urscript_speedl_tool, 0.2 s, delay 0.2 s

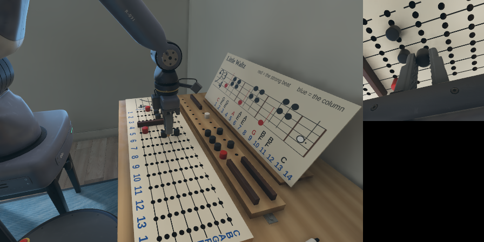R -38 325 511, 0 100 0, 26 0 -96, 20. Base. Camera 383, 1 50 86, 100 -1 0

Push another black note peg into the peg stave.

speedl(in_tool([-0.001, 0.002, 0.005, 0.00, 0.00, 0.00]), a=5)
rq_move(255)
set_base([0.000, 0.000, 0.00])
